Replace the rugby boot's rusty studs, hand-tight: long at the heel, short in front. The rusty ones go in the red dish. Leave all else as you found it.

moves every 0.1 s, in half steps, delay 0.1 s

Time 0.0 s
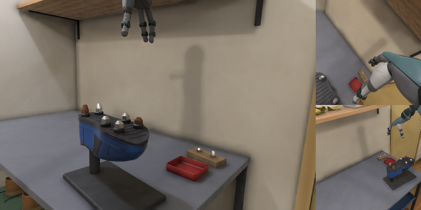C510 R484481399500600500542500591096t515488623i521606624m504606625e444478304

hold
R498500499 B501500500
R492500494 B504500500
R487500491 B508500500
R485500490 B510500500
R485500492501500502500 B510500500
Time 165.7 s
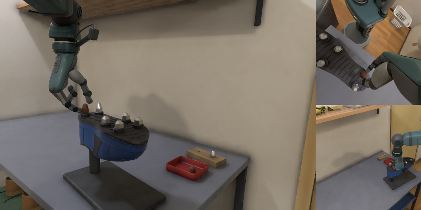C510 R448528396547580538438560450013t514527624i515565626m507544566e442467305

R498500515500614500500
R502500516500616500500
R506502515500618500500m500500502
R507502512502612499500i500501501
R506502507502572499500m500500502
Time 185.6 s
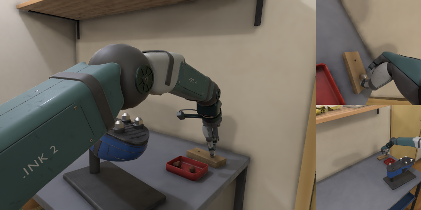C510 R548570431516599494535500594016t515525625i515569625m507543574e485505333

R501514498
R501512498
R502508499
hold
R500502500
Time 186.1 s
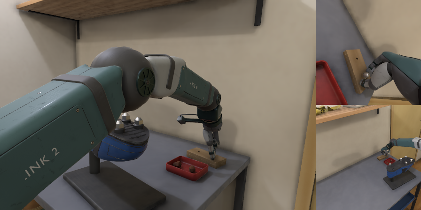C510 R549573431516599494536500593016t515525625i515569625m507543574e485506333

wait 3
R500500500
hold
hold
Rt500505500i500495500
hold
Rt500506500i500494500
Rt500505500i500494500
Rt500505500i500494500
Rt500501500i500498500
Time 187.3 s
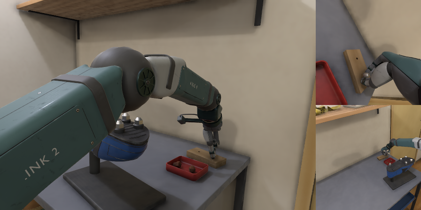C510 R549573431516599494535500593007t515531625i515563626m507543574e485506333

Rt501504498i501495498
Rt501509497i501491497m500500498
Rt501511496i502489496m500500497
Rt501511497m500500497
Rm500500497
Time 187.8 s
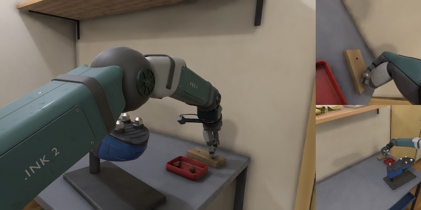C510 R549573431516599494535500593005t515532624i516560625m507543572e485506333

Rm500500497
Rm500500497
hold
Rt501511497m500500497
hold
Rm500500497
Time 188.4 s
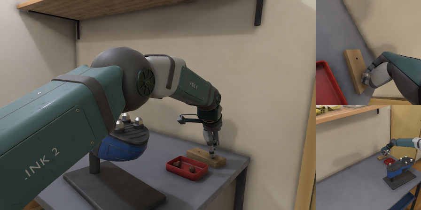C510 R549573431516599494535500593005t515532624i516560625m507544566e485506333

hold
R500498500
R500494500m500501498
R500488500
R499484498
R499482498
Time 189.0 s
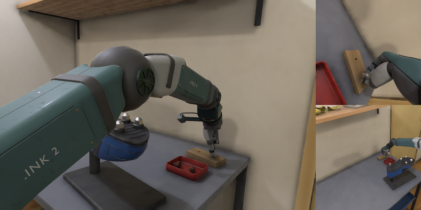C510 R549572431516599494535500593006t515532624i516560625m507545563e485506333

R500478500
R500480500
R500488500
hold
hold
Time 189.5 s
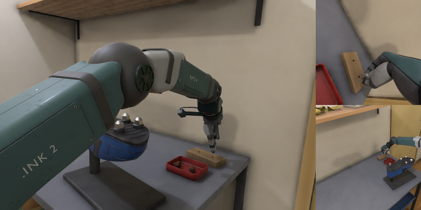C510 R549568431516599494535500593006t515532624i516560625m507545563e485505332

hold
R488476495
R472454489498498501500
R441442481500494500500
R418448472500492500500
R400450467500490500500
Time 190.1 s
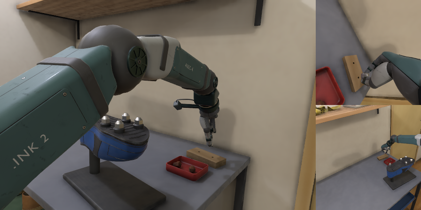C510 R543560429516599494534500594006t515532624i516560625m507545563e481497329

R396452466498488501500
R394452466498488501500
R393452464498488501500
R393450464498486501500
R391450465498486501500
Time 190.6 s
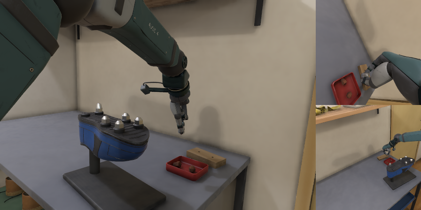C510 R517548420517598497524499597006t515532624i516560625m507545563e466477315

R392452467499486502500
R392452467499484502500
R392452467498484501500
R392450467498482501500
R391450465498482501500
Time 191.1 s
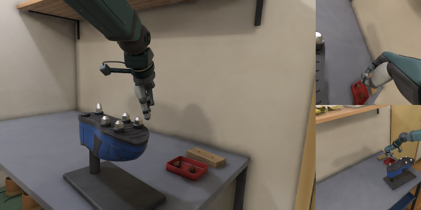C510 R489535411517598499510500600006t515532624i516560625m507545563e453466300

R389450465501482502500
R389452465501480502500
R392454469498480501500
R399468471498480501500
R410484474499482502500
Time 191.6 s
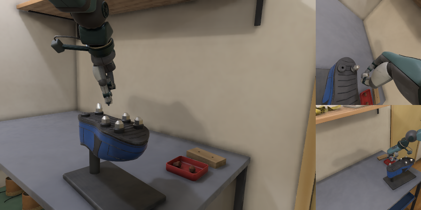C510 R462523401518598502493500600006t515532624i516560625m507545563e445461285

R441512483
R471534493501496502500
R490532501500498500500
hold
Rt502511497i501491497
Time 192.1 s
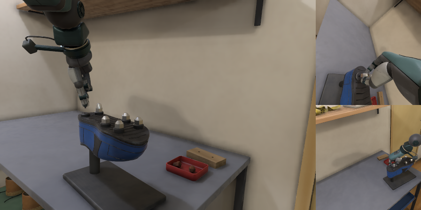C510 R450526397517599503484500599006t515532624i516560625m507545563e444460280

hold
hold
hold
R500504500
R500510500
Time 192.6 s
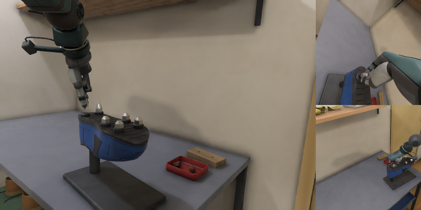C510 R450526397517599503484500599006t516532624i516560625m507545563e444460281

R500512500
R500510500
R500508500
R500508500
R500506500
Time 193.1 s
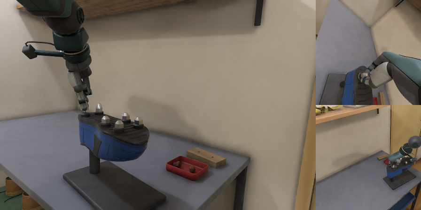C510 R450528398517599503484500599006t516532624i516560625m507545563e444460281

R502506499
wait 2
R500500500
hold
R500500500499504502500
R502500499498522515500
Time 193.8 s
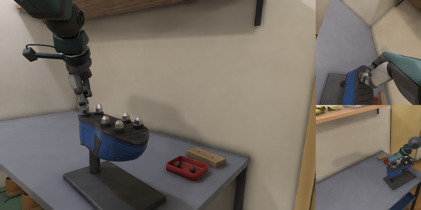C510 R450529398517599503484500599005t516533624i515561625m507545563e444460281

R506500500499540527500
R508500500501550535500
R508500498504552536500
R508502498507552535500
R507502496509548533500
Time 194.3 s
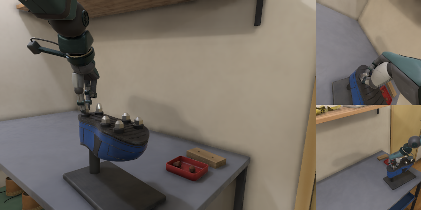C510 R450529398494600501517500599005t515533624i515561625m507545563e444460281

R503498497508530521500
R502496499t501508498i502491497
R502494499t501504499i501494498
R502494499500500500500i501495499m500500502
R500494500m500500503
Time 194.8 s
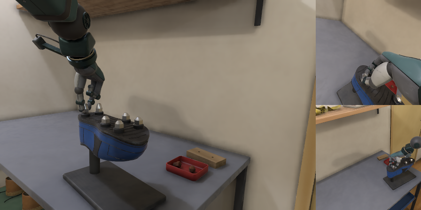C510 R450529397479597509539500592005t515533624i516560625m507545563e444460279

R500494500
Ri500496499m499500502
hold
hold
R500496500t500502500i500498500
Rt500499500i501500500m501500500
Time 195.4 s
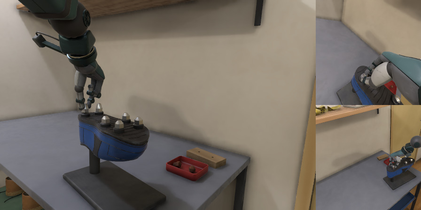C510 R450528397479597509539500592004t516533624i516560625m506544566e444460279

R500496500t500498500i500502500
R500496500499494496500t500496500i500504500
R497496503489466476500t500495500i499505500
R491498506480434456500i499505500m499500502
R488500507475414447500m499501504
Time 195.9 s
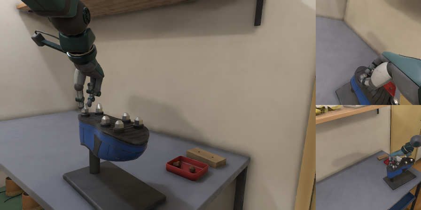C510 R450527397485599504530500595010t515529624i516563625m507544566e444460280

R486500504475408447500
R487502497476406450500t500499500m500500502
R487504497477404452500m500500502
R487504497478402456500m500500502
R488504495478402458500m500500502
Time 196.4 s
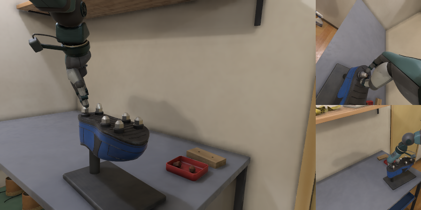C510 R449527398535593492455524586014t515527624i515567625m506545570e444462290

R492504492478400463500m500500502
R495504489478400464500
R497504490479400468500m500500502
R499504490480400472500
R502502491479402477500m500499501
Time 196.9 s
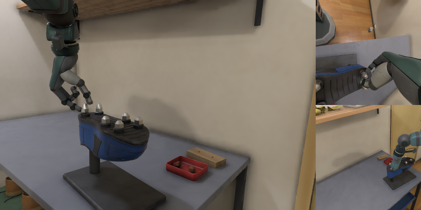C510 R448528397559576526420559509014t515527624i515567625m506544573e442464295

R506502492480402480500m500499501
R509500494479402483500
R511500493480404487500
R512500497479404491500
R512500499480412495500
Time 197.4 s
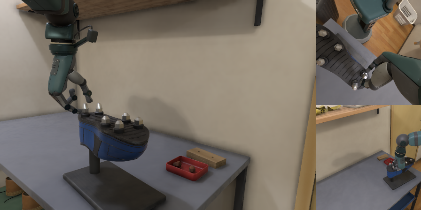C510 R449528396537575554450566443014t515527624i515567625m506543574e443464297

R509500502487444499500
R502500501496478499500
hold
hold
R498502501t500504500i500495500
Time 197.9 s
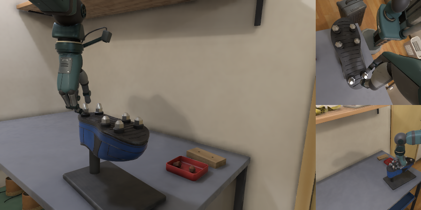C510 R449528396515580558481560422014t515527624i515567625m506543574e443465300

R498504501
Ri501494500
Rt500499500i500498499
Rt502516495i503483494m500500498
R500500500500508500500t504532487i506469485m500500497
R494500502500544500500t505540479i508463478m500500497
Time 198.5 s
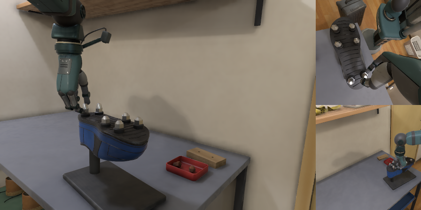C510 R449529396515580558480560423008t515530624i516561625m506544574e443465300

R491500506500582500500t505539480i507465479m500500497
R490502509500604500500t506538481i507466481m500500497
R492502510502610499500t505535483i506468483m500500497
R495502514502612499500t505531486i506472486m500500497
R498502515502614499500t504527489i504476489m500500497
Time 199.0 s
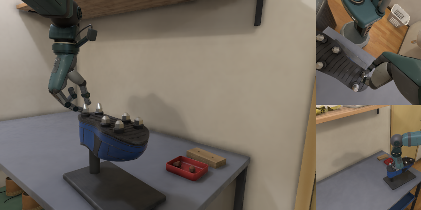C510 R448528397549580535436560452005t515532624i516559624m507544569e442468306

R502502514502618499500t504523491i504479491m500500497
R504502514502620499500t504520493i503482493m500500497
R507504512500620500500t503518494i501484494m500500497
R511502511500620500500t504517494i501485494m500501498
R515502510500622500500t504518494i502485495
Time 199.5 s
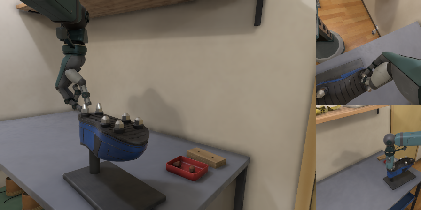C510 R448528398555580475427560532006t514531624i516559625m507544564e443473316

R518502506500624500500t505519493i503484494m500501499
R519502501500624500500t505522492i504481492
R518504499500616500500
R511504495500576500500t505523491i503479491
Rt504526490i502477490
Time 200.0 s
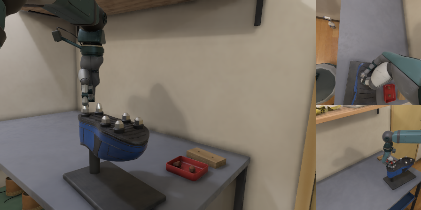C510 R450528399504580440494560580006t516532624i518559625m507545563e447475319

Rt504527489i502476489
hold
R501502496t504521493i503482493
R501500496t501507498i501494498
R499498496498492501500t500499500i500501500
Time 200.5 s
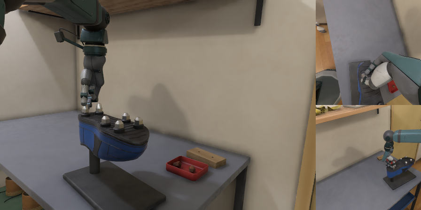C510 R450528399496580440505560580006t515532624i516559625m507545562e447475318

R493498496498454501500t500497500i500503500
R487498497500412500500t500497500
R484500496500390500500t500497500
R485500492500386500500
R489500489500386500500
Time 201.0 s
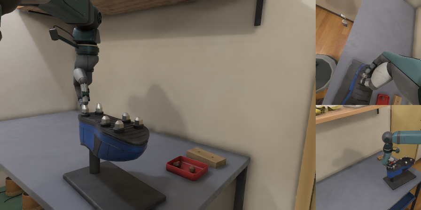C510 R449528399532580449458560568011t515528624i516564625m507545562e445475319

R491498488500388500500
R494500485498388501500i500501500m500500502
R496500485498390501500m500499505
R500500484500392500500i500501500m500500504
R502498485500394500500i500501500m500501503
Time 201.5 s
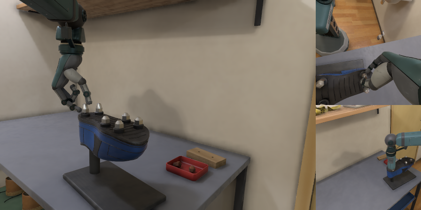C510 R448528397560580500420560500012t515528624i516564625m507544566e442471313

R507500486500394500500m499501503
R508502490500402500500i499501501m500500502
R505502495500438500500m500498505
R501500498500476500500
Rm500499504
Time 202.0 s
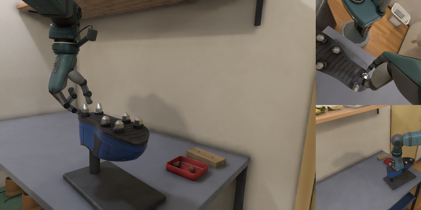C510 R448528396544580541441560446013t515528624i515566626m507544571e442467304

hold
R500500500498504501500t500503501i501494500
R499500502498516501500
R499498504500528500500t500504500
R499500504500522500500t500506498i501491497
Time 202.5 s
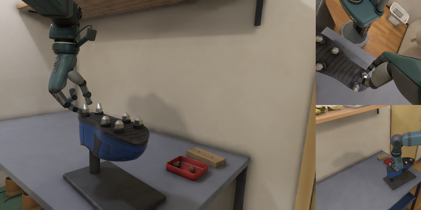C510 R448528397547580538438560450009t515530625i515563626m507543574e442467305

R501504502500510500500m500500499
Rt501506498i501490497m500500498
R502502501500506500500i501492498
R500502506500538500500t501507498m500500498
R499502511500574500500t501507499i501492498
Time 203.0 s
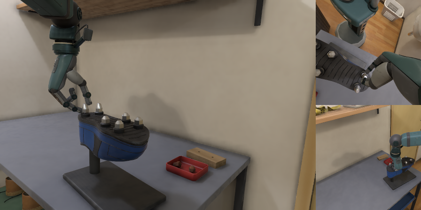C510 R448528397551580532432560457007t515531624i515561626m507543572e442468306

R500502515500596500500
R502502514500602500500
R504502514500604500500
R507502512502604499500m500500499
R509502512502604499500
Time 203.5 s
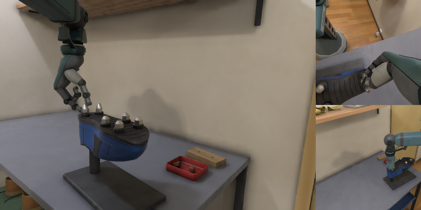C510 R448528398558580482424560523007t514531624i515561626m507543571e442472315

R513502509500606500500t502507498
R515502508500606500500m500500499
R516502506500606500500
R517502502500608500500
R516502498500600500500
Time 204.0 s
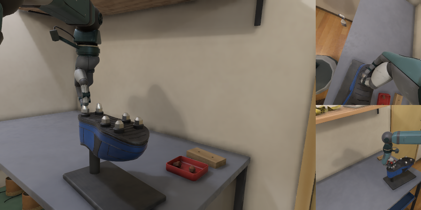C510 R449528399520580443474560575007t515531624i515561626m507544570e445476320

R510502497500566500500
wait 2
R501502496
Rt502505499i501494498
R501500496t500502500i500498500
R501496496500492500500t500499500i500501500
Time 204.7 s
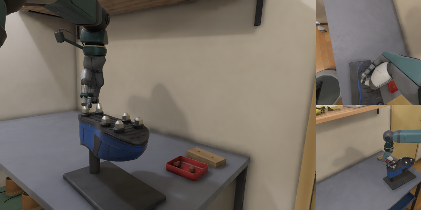C510 R450529399497580440504560580007t515531624i515561626m507544570e447475319

R495496497500456500500t500497500i500503500
R489498497500414500500t500496500i500503500
R484500496500392500500t500498500
R484500494498388501500
R489500489498388501500i500500499
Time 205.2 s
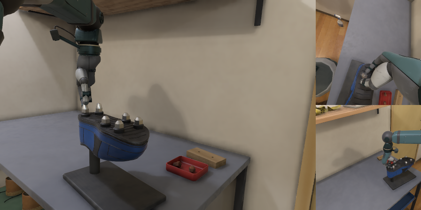C510 R449528399526580446465560572013t514527624i515565626m507544569e445475319

R491500488500388500500i500501499m500500502
R494498485500390500500
R496500485500390500500t501500500m500500502
R498500486500392500500m499500502
R502498485500394500500m499500502
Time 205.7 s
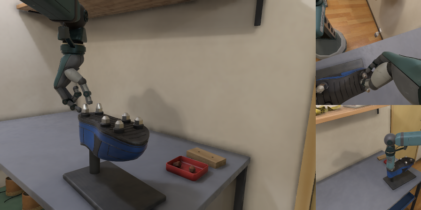C510 R448528398560580493421560509013t515527624i515566625m507544571e442472313

R507500486500396500500m500500502
R508502490500404500500
R505502495500438500500m500500501
hold
R500500500
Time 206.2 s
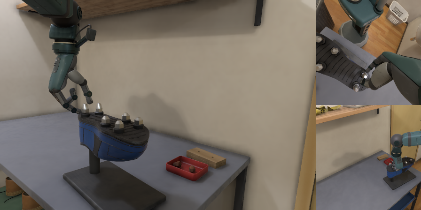C510 R448528397545580540440560448013t515527624i515567625m507543574e442467305

hold
hold
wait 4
R497500503498524501500t500504500i500496500
R495500505498546501500
R497502505500538500500t500504500i500496500
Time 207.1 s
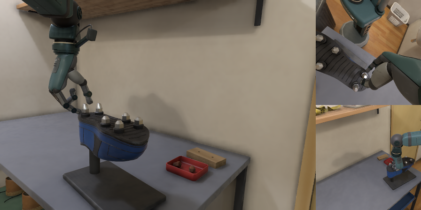C510 R448528397547580537437560450012t515528624i515566625m506543574e442467305

R501504502t500499500i500499500
Rt501517495i502484495m500500499
Rt504533486i506469485m500500497
Rt506540479i508464479
R502502499500506500500t505538481i507467481m500500497
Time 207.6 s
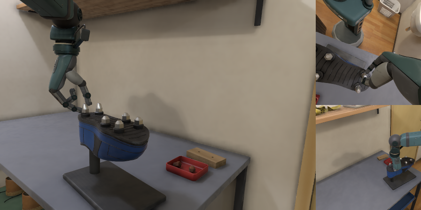C510 R448529397553580529430560461005t515532624i516560625m506543573e442468307

R499502504500544500500t505536482i507467482m500500497
R499502511500588500500t505533485i506470485m500500497
R500504515500612500500t506530488i505474488m500500497
R504504515500616500500t505526489i504478490m500500497
R507504512500618500500t505523491i504481492m500500497
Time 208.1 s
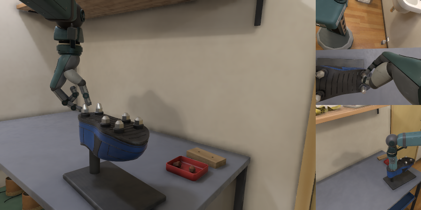C510 R448528398560580499420560501005t514532624i516559624m506544568e442471313

R509504512500620500500t505520493i502484494m500500497
R512504507500622500500i499484494m500500497
R516504504500624500500m500501498
R517504502500622500500
R516504500498614501500
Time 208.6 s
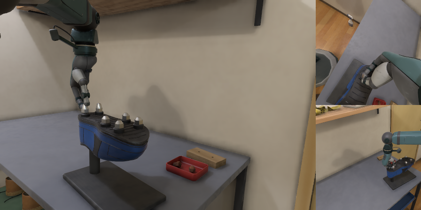C510 R449528399528580447463560571005t513532624i516560625m506544564e445475319

R510504497498574501500
R503504497500530500500
R501504496500506500500t506521493
hold
Rt505516495i502488496
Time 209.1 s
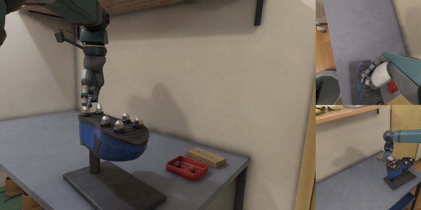C510 R450528399496580440505560580005t514532624i516560625m507545563e447475318

R499502496t501505499i500496499
R497500497498492501500t500499500i500501500
R493498498498456501500t500497500i500503500
R487500497500416500500t500497500i500503500
R484500496500394500500
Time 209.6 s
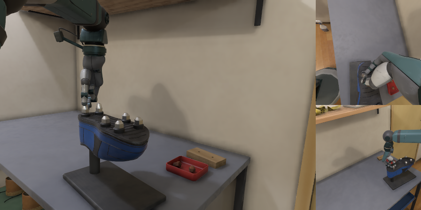C510 R450528399503580440495560580008t514530624i515562625m507545563e447476319

R486500493500390500500
R489500490500392500500
R491500488500392500500t501499500m500499503
R492498486500392500500i500501500m500500504
R494498485498394501500t501499500m500498505
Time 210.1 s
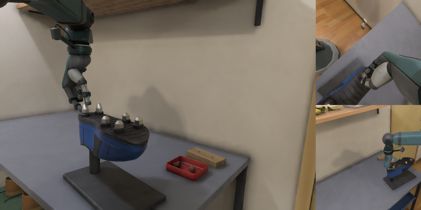C510 R448528398551580469432560542011t514528624i515564625m507544564e443474317

R498500486498396501500i500501500m500500507
R503500487500396500500i500501500
R505500486500398500500m500501504
R505500488500406500500
R505502495500440500500m500500502
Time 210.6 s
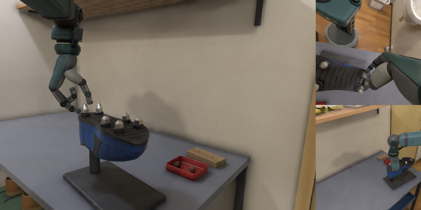C510 R448528397556580523426560469013t515528624i516566625m507544572e442469308

hold
R500500500498496501500
hold
R500500500500500500500
hold
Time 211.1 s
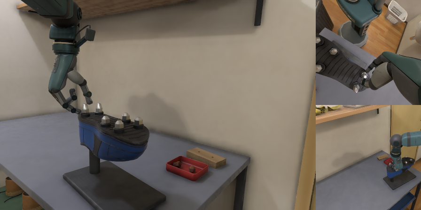C510 R448528397547580537437560450013t515528624i516566625m507544574e442468306

R502500499500504500500t500504500i499497500
R500500500500514500500
R499500502500524500500t500504500i500496500
R499502502500518500500t500499500i500496500
R500504500t501508498i501492498m500500499
Rt503527490i504476490m500500497
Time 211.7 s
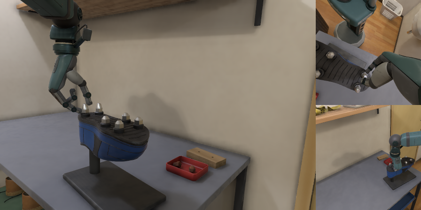C510 R448529397551580531432560458009t515530624i515563625m507544574e442468307

R502502499t506541479i508464479
Ri507467481m500500497
R502502499500508500500t506539481i507467482m500500497
R499502504500540500500t506536483i506469484m500500497
R498502509500574500500t506532485i506472486m500500497
